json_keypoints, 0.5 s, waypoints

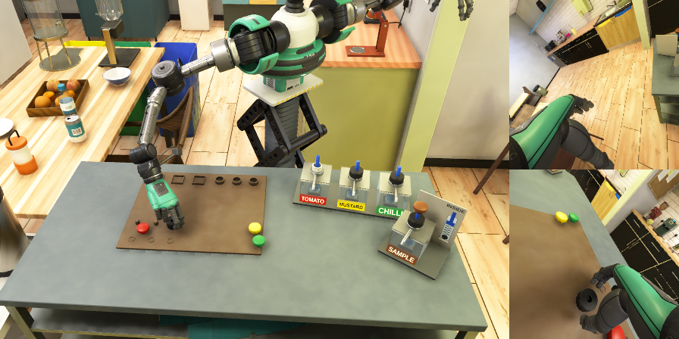R 216 -698 41, -1 -1 -100, 100 -7 -1, 60, tips 15 9 124, 24 85 126, 6 84 126, -10 40 66, -22 39 60. L 381 399 464, 0 0 -100, -100 0 0, 96, tips 15 12 123, 21 -106 124, 4 -106 125, -13 -107 122, -28 -104 102. Base. Camera 1083 -1080 985, -59 49 -64, 65 76 -1
{"right": {"points": [216.7, -696.8, 160.7, 175.7, -694.6, 41.1, 255.5, -700.6, 40.4], "thumb": [15.0, 9.4, 124.4], "index": [24.0, 85.1, 125.9], "middle": [6.2, 83.6, 125.6], "ring": [-10.2, 40.3, 66.1], "little": [-21.7, 38.7, 60.0]}, "left": {"points": [380.7, 399.6, 584.4, 322.5, 399.4, 464.5, 438.5, 399.5, 464.3], "thumb": [15.1, 12.0, 123.1], "index": [21.1, -105.7, 124.2], "middle": [4.0, -106.2, 125.3], "ring": [-12.5, -106.9, 121.6], "little": [-28.1, -104.4, 102.2]}, "base": [0.0, 0.0, 0.000]}

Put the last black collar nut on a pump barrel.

{"right": {"points": [216.3, -696.7, 147.1, 183.1, -695.1, 27.3, 247.4, -699.9, 26.8], "thumb": [15.1, 17.1, 124.4], "index": [24.0, 77.6, 125.9], "middle": [6.1, 73.2, 125.7], "ring": [-10.2, 40.3, 66.0], "little": [-21.2, 39.1, 59.7]}, "left": {"points": [381.1, 399.6, 584.3, 322.8, 399.5, 464.4, 438.8, 399.6, 464.2]}, "base": [0.1, 0.1, 0.000]}
